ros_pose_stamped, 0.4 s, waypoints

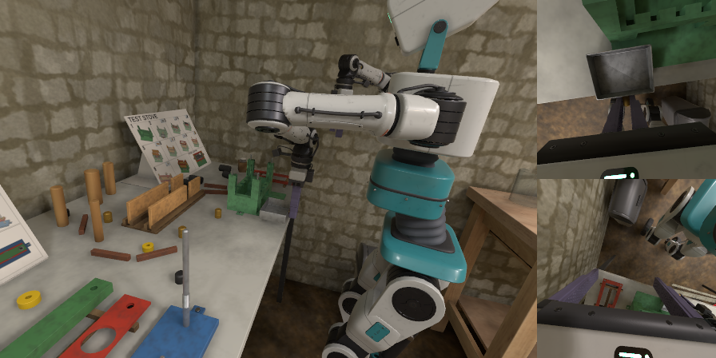R 320 -265 273, 0 0 -100, -38 92 0, 128. L 344 73 31, 0 0 -100, 20 -98 0, 15. Base. Camera 112 835 430, 38 -86 -34, -89 -44 10
right_pose: {position: {x: 0.3197, y: -0.2651, z: 0.2735}, orientation: {x: 0.196, y: -0.981, z: 0.001, w: 0.000}}
right_gripper: {position: 0.1280}
left_pose: {position: {x: 0.3435, y: 0.0732, z: 0.0312}, orientation: {x: -0.995, y: -0.102, z: 0.000, w: 0.002}}
left_gripper: {position: 0.0150}
base: {forward: 0.0000, left: 0.0000, turn_left: 0.000}

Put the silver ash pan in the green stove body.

right_pose: {position: {x: 0.3194, y: -0.2647, z: 0.2735}, orientation: {x: 0.196, y: -0.981, z: 0.001, w: 0.000}}
left_pose: {position: {x: 0.3757, y: -0.0218, z: 0.0238}, orientation: {x: -0.995, y: -0.102, z: -0.002, w: -0.002}}
left_gripper: {position: 0.0000}
